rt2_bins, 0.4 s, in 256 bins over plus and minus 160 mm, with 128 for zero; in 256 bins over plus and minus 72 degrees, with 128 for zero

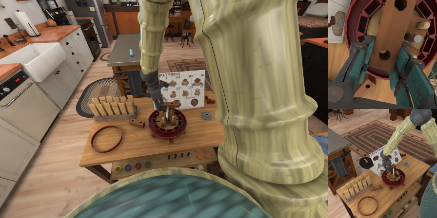R 625 -179 193, -4 -21 -98, -98 18 0, 33. Base. Camera 126 -27 705, 65 -23 -72, -33 -94 0

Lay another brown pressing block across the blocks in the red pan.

0 128 128 121 127 128 128 201 128 128 128
